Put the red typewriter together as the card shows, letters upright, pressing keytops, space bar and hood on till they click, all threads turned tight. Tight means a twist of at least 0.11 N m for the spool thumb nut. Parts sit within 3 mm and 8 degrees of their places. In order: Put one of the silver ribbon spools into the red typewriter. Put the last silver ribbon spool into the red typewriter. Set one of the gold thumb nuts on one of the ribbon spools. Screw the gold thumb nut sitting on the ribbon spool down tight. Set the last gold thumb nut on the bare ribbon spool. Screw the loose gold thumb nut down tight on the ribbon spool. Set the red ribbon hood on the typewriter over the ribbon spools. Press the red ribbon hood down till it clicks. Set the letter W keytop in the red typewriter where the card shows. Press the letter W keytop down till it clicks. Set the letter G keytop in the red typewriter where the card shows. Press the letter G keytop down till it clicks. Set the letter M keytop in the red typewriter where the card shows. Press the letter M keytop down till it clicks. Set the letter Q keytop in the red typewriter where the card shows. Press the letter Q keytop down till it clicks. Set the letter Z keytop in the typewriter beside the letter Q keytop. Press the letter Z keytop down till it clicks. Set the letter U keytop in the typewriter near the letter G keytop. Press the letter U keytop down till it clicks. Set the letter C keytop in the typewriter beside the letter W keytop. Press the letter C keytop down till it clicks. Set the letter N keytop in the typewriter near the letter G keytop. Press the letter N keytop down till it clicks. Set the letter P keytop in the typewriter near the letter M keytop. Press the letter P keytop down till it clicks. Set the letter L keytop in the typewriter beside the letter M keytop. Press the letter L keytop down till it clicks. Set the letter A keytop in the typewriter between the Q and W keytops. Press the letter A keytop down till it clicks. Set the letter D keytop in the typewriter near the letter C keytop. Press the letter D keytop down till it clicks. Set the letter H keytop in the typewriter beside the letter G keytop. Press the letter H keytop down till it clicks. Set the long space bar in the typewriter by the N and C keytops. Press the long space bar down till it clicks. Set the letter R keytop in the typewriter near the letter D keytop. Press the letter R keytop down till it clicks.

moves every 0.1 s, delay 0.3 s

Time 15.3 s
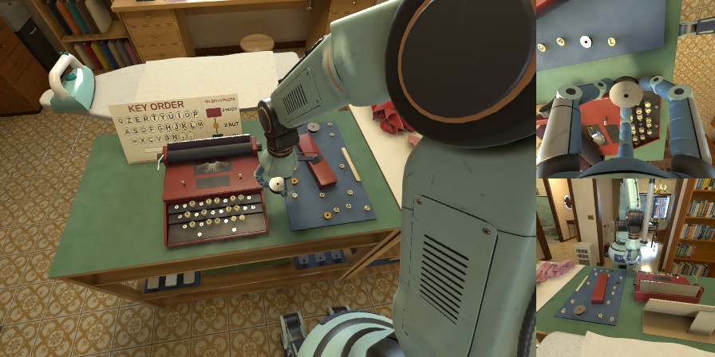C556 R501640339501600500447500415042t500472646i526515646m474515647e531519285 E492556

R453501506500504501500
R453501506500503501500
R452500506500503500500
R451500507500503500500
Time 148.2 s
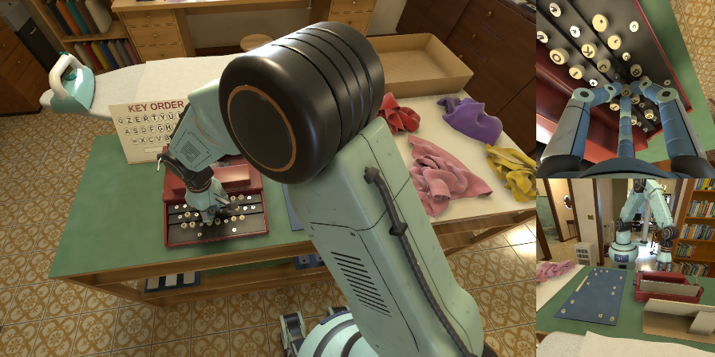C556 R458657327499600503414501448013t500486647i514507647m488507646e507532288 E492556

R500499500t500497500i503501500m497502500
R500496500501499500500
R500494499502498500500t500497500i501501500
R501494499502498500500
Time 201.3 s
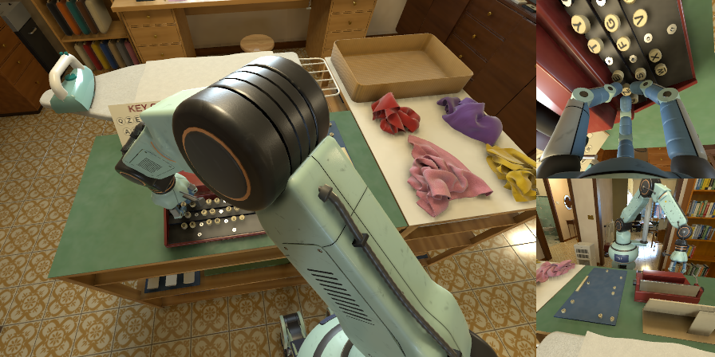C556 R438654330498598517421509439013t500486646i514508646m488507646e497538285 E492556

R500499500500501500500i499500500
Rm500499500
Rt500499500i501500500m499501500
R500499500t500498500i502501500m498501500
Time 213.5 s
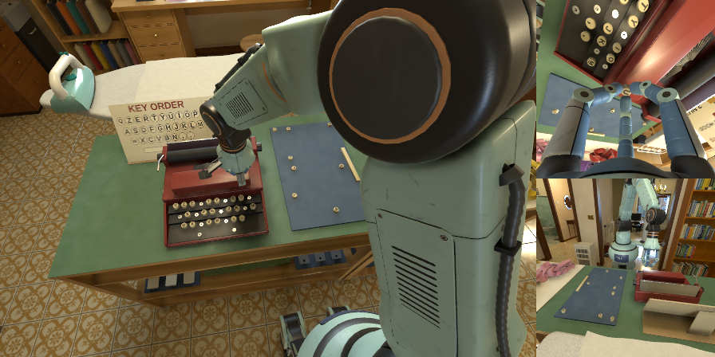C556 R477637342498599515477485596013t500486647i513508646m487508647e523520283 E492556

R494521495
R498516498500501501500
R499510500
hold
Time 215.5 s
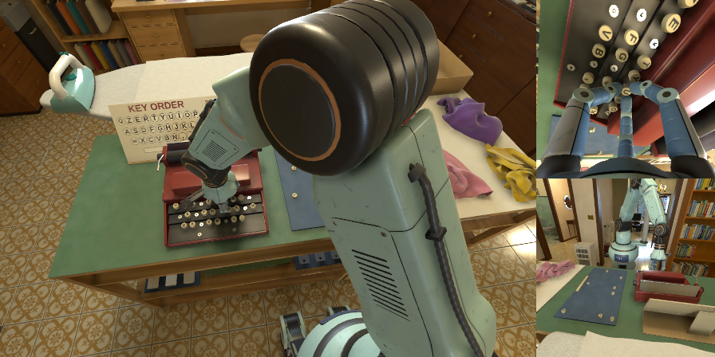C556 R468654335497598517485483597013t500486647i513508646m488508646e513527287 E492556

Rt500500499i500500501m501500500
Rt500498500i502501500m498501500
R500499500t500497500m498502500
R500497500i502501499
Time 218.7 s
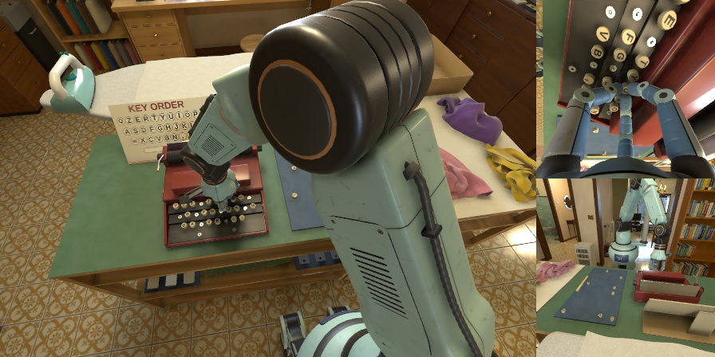C556 R468653335499599514493486599008t500487647i510506646m490506647e513528288 E492556

R500493500500498500500
R500493500500495500500
R500493501500492500500
hold
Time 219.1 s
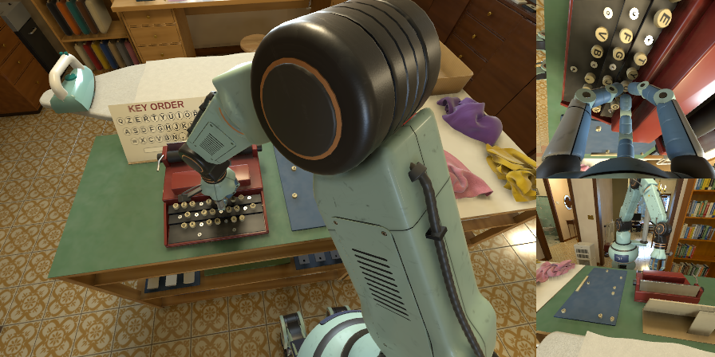C556 R468651335499599514492486599008t500488647i511506647m490506647e514527287 E492556

R500499500500498500500
hold
hold
R499503500498499499500
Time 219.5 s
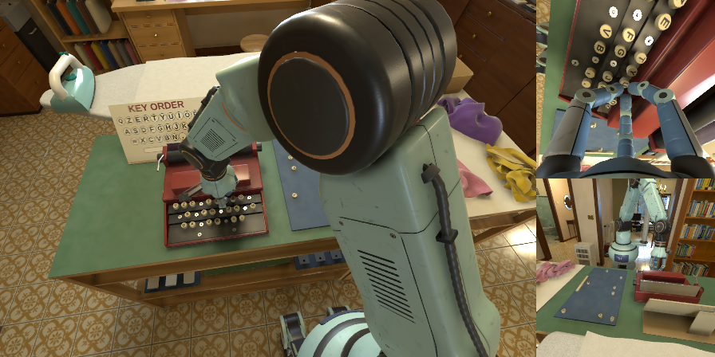C556 R468650335498599514485486598008t500488647i511506647m490506647e515526286 E492556

R499506501496497499500
R499507502496497499500
R500506501496497499500
R500506500497498500500
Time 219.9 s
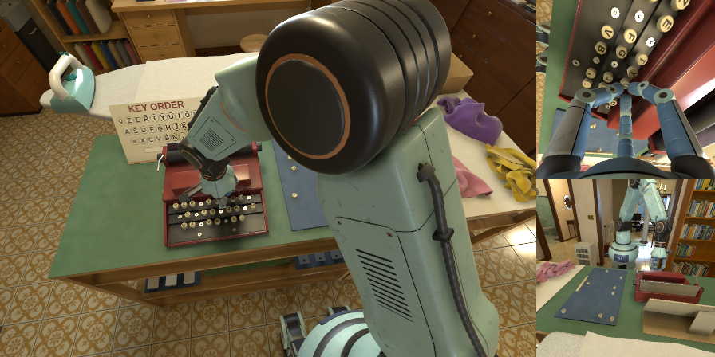C556 R467651335498599511483489598008t500488647i511506647m490506647e514527287 E492556

R500504501
R501502501
R500502500
hold
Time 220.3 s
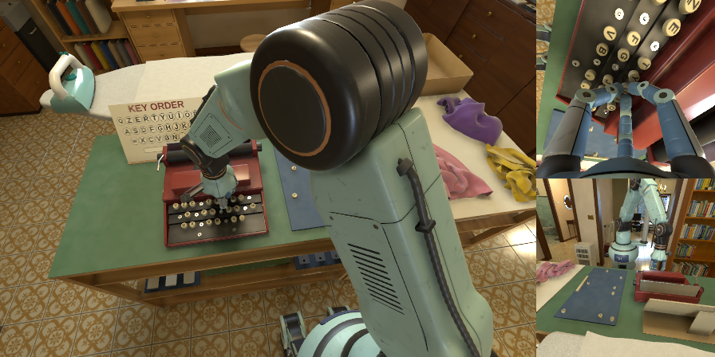C556 R467653335499600507480493598008t500488647i511506647m490506646e513529289 E492556

R500501500
Ri499500499
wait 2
R500501500500503500500m499501501
R500501500500505500500t500500499
R500501500500506500500
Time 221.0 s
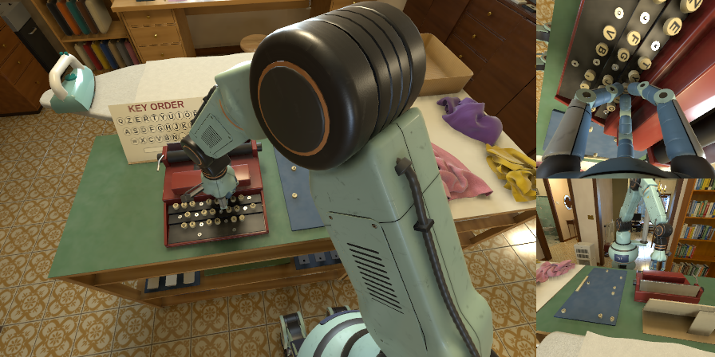C556 R467653335499600507480493598008t500488647i510506646m490505646e513529290 E492556

R500500500500506500500
R500499500
R500497500t500500501i500500501
R500494500
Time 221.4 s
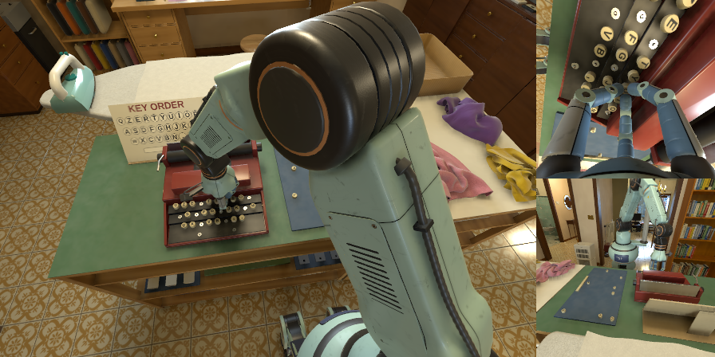C556 R467653335499600507487493599008t500488646i510506646m490506647e513529290 E492556

R500493500500499500500
R500493500500497500500
R500494500500496500500
R500496500
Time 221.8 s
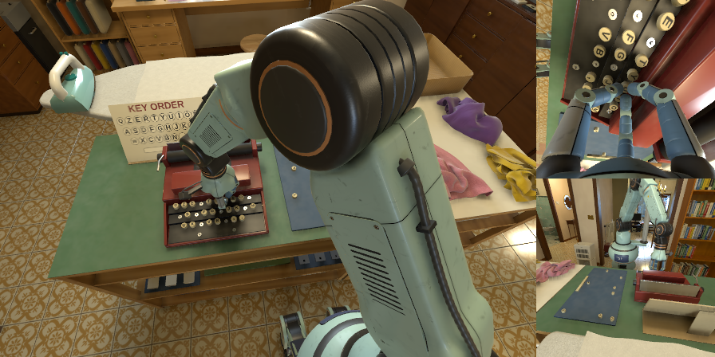C556 R467652335499600507489493599008t500488647i510506647m489506647e514528289 E492556

hold
hold
hold
R500503500502498500500
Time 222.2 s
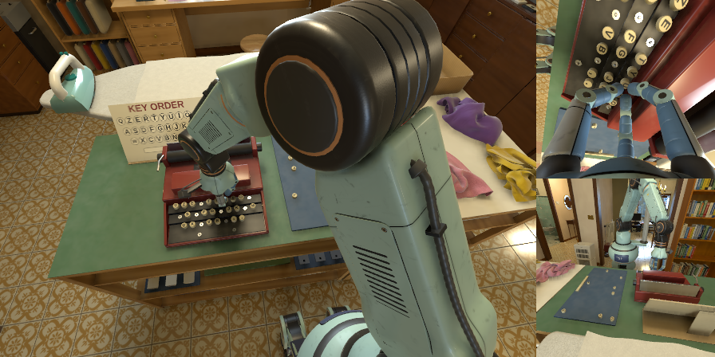C556 R467650335499600507485493599008t500488647i510506647m489506647e514527288 E492556

R500506499504496500500
R500507499504496501500
R500506499504496501500
R500505499
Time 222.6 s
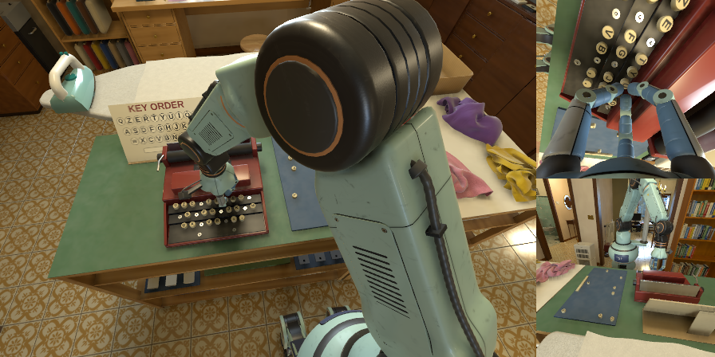C556 R467651335499600510482490598008t500488647i510506647m489506647e514527288 E492556

R500503500501499500500
R500503500
hold
hold
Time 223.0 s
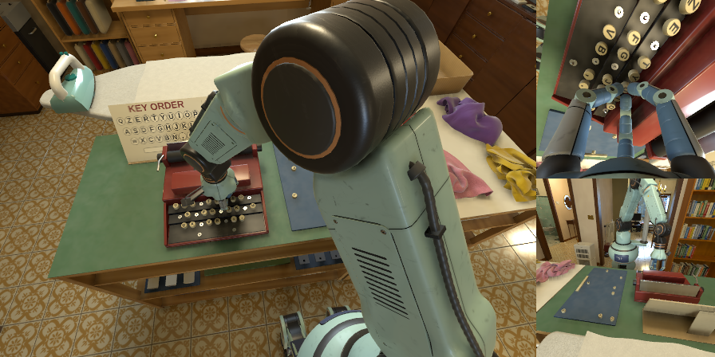C556 R467653335497599514478486597008t500488647i510506647m489506647e514528288 E492556

R500501500
hold
Ri500500499m500500499
hold
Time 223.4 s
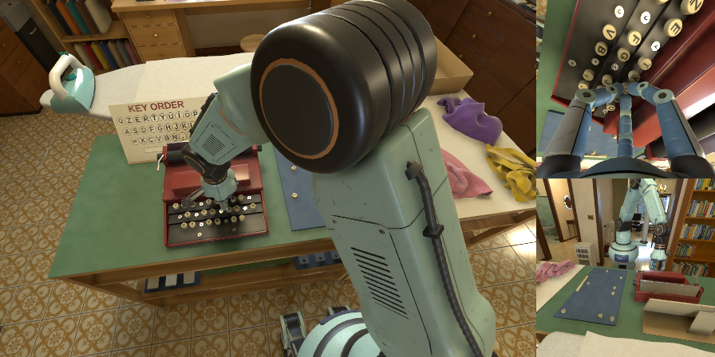C556 R467653335497599514478486597008t500488647i510506647m489506647e513528288 E492556

R500500500500501500500
R500500500500504500500t500500499
R500500500500507500500
R499501500500508500500
R499500500500508500500
R500498500500505500500i499500500m501499500
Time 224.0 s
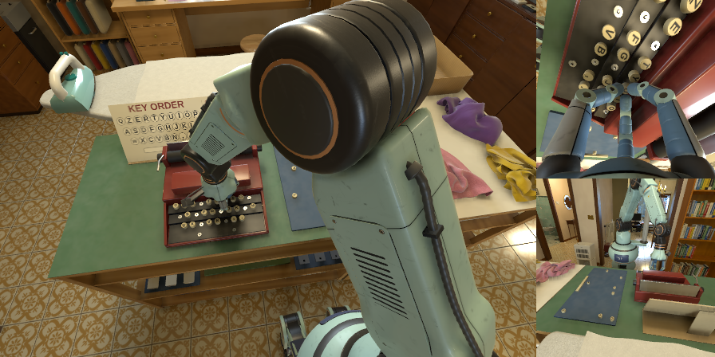C556 R467653335498599514482486597008t500488646i510506646m489506646e513528288 E492556

R500496500t500504498i494497497m506496497
R500494500t500506498i492495496m508495496
R500493500500498500500t500498501i501500501m499501501
R500493501500496500500t500497502i504502502
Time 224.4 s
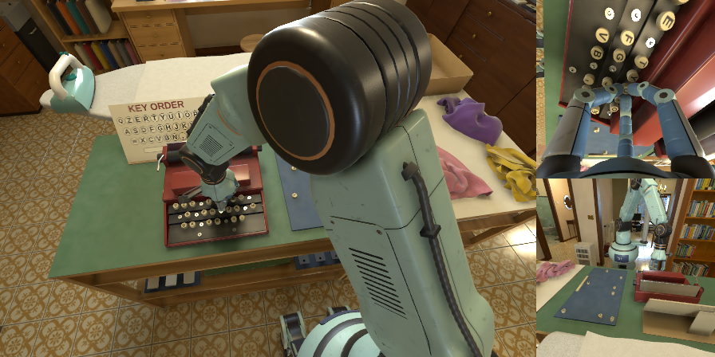C556 R467653335499599514491486599007t500488646i510506646m490506646e513528287 E492556

R500494501500495500500
R500496500500496500500
hold
hold
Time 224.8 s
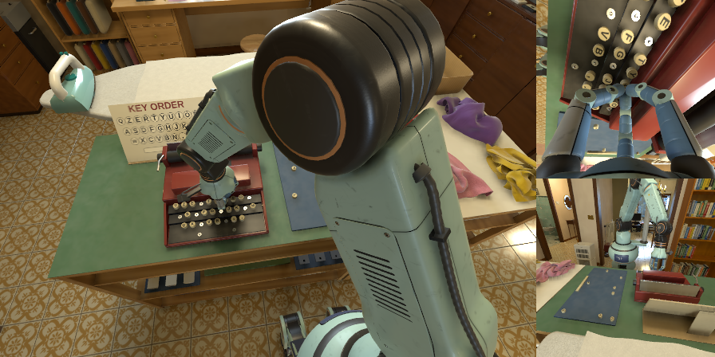C556 R467650335499599514487486598006t500488646i509505646m491505646e514526286 E492556

hold
R500503501498498500500
R500506501496497500500
R500508501496497500500
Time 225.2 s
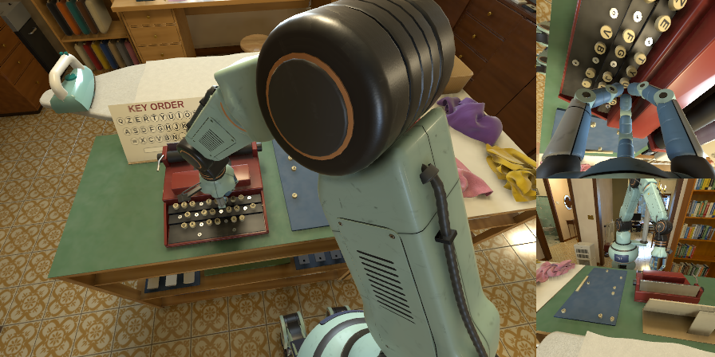C556 R467649335498599514485486598007t500488647i510506646m490506646e515526286 E492556

R500507501496496499500
R500505501
R500504501
hold
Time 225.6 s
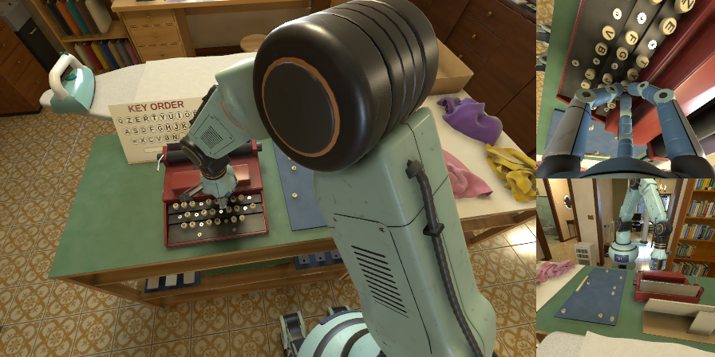C556 R467652335499600508480492598008t500488647i510506646m490506646e513529289 E492556

R500502500
Rm499501500
R500501500
Rm499501501
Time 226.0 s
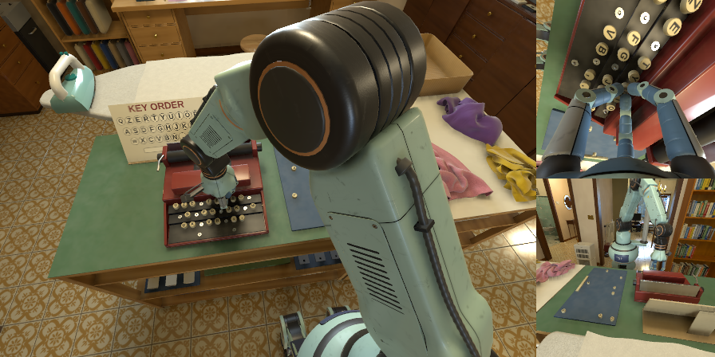C556 R467653335499600507479493598007t500488647i510506646m490505646e513529290 E492556

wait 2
R500501500500503500500m498501501
R500501500500506500500
R500501500500508500500m498502501
R500500500500508500500
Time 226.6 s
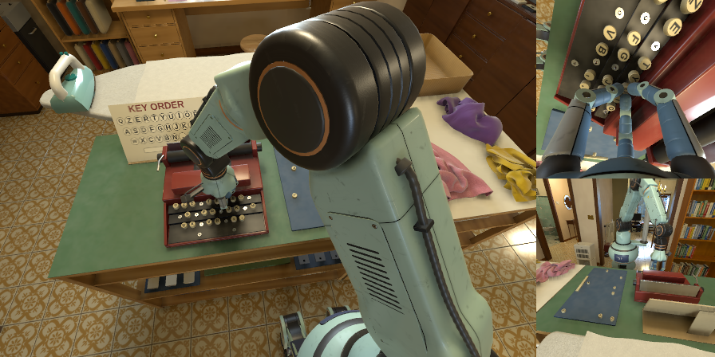C556 R467653335499600507480493598007t500488647i510506646m490505646e513529290 E492556

R500499500
R500497500t500499500m500499499
R500494500m501499499
R500493500500499500500
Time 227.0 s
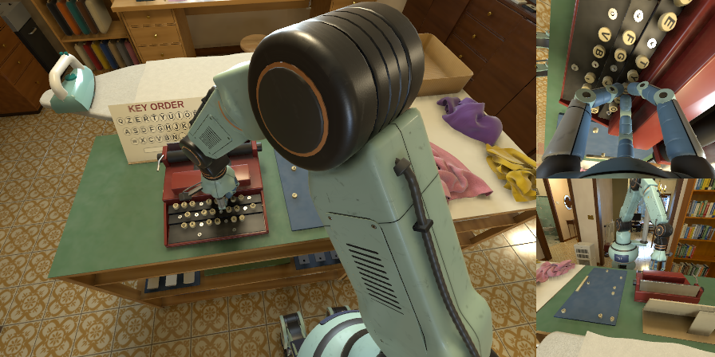C556 R467653335500600507490493599009t500488647i511505646m489507647e513529289 E492556

R500493500500496500500
R500494501500495500500t500501500
R500496501
R500498500500499500500
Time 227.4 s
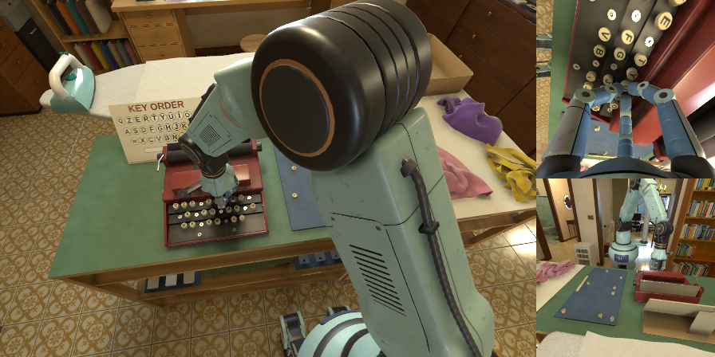C556 R467651335499600507489493599009t500487647i510506646m489506646e514528288 E492556

hold
hold
R500503500506500501500t500505500i496498500m504498500
R500505500512500502500
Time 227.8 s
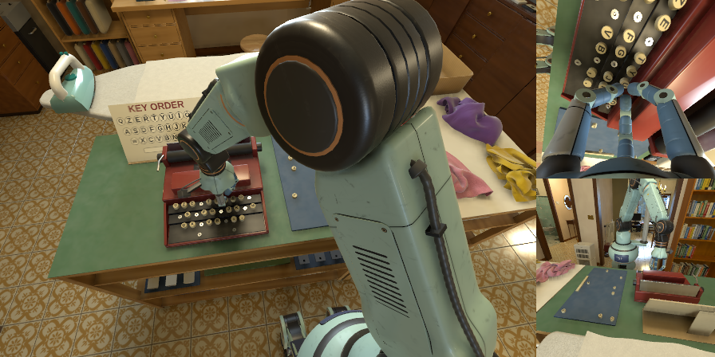C556 R467649335499600507485493599008t500488646i510506646m489506646e514527288 E492556

R500505500514500502500t500505500i496498500m504498500
R500505499514500502500t500504500i495498500m504497500
R499506499t500501499i499499499m501499499
R499506499502499501500t500505498i494496497m505497497
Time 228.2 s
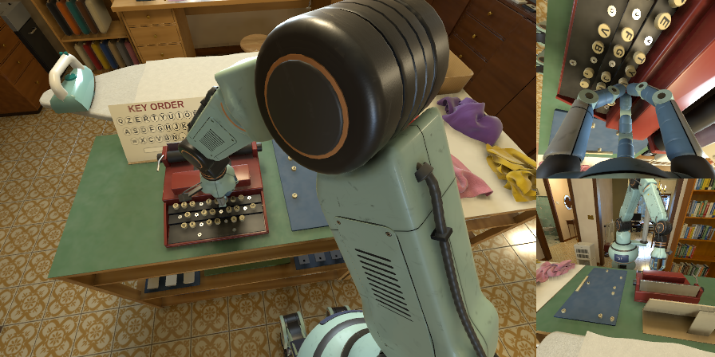C556 R467651336497598519485481597001t500492647i508505647m492505647e514526285 E492556

R500508500m506496497
R501510500t500508497i490493494m510493495
R500513501t500510495i485490490m515490491
R500515501t500507497i488491493m512491493
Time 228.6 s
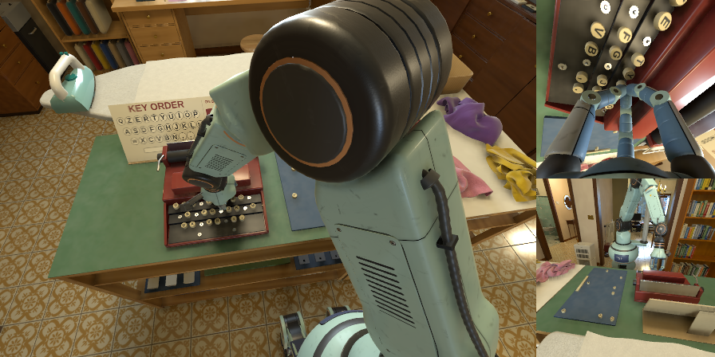C556 R467653336495596529485471595000t500495646i507505647m493505647e513526285 E492556

Rt500503499i492493495m508493495
Rt500502499i491491494m509491494
Rt500503499i490490493m510490493
Ri489489493m512489493
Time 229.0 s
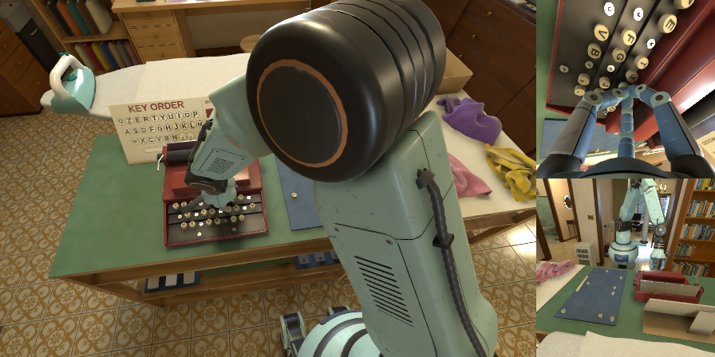C556 R467654335495596529485471594000t500499644i506508647m493508648e512526285 E492556

Rt500504499i489490492m512489492
R500506504t500498500i494493494m507492494
R500500504t500488503i504498498m497498498
R505490502499495498500t500483503i510502500m490502499
R512480499498489496500t500484502i510504500m490504500
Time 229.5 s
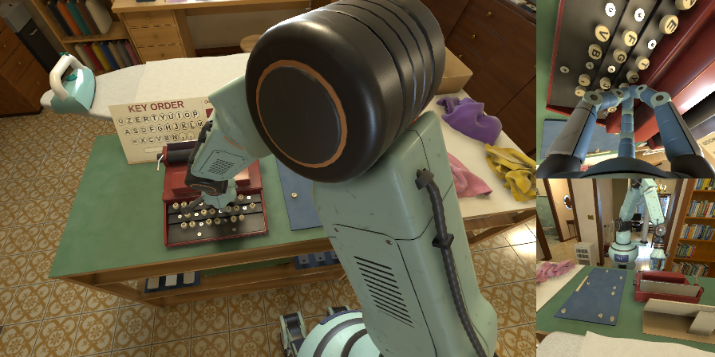C556 R467654335495596529485471594000t500498644i506507647m493507647e513526285 E492556

R527480497497484495500t500491501i508504501
R540487497497480494500
R548493503496478494500
R548498511496478494500
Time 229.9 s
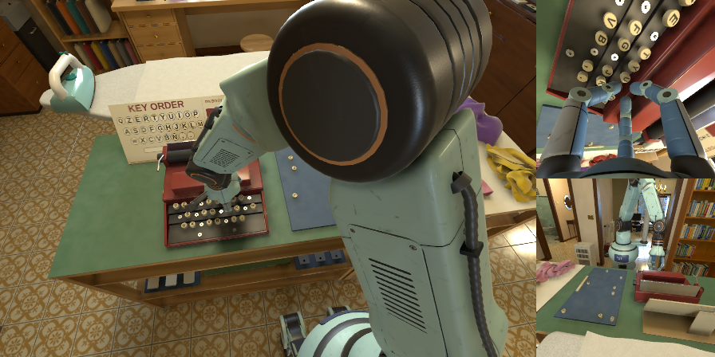C556 R473647335496597526470474592021t500481646i515509646m484509646e519521282 E492556

R544500522496477494500
R540501531496477494500
R534501537496477494500
R530500542496476495500
